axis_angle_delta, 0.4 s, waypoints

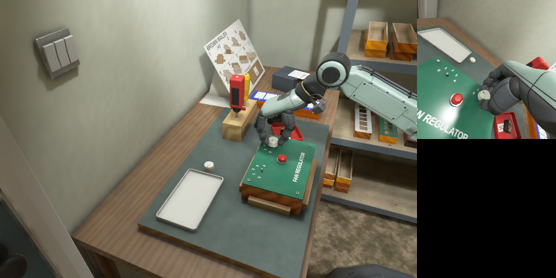R 330 408 121, 0 0 -100, 51 86 0, 23, tips 19 35 148, 31 76 150, 8 78 150, -13 52 67. Base. Camera -341 648 649, 80 -5 -60, -10 -99 -6

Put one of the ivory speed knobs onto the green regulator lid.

position: 0.1 0.4 -0.1; rotation: -0.65 -0.53 -0.55 0.2; gripper: 0.8; thumb: 0.1 1.8 -0.5; index: -0.2 -0.9 -0.3; middle: -0.1 -0.8 -0.3; ring: 0.0 0.0 0.0
base: 0.0 0.0 0.0
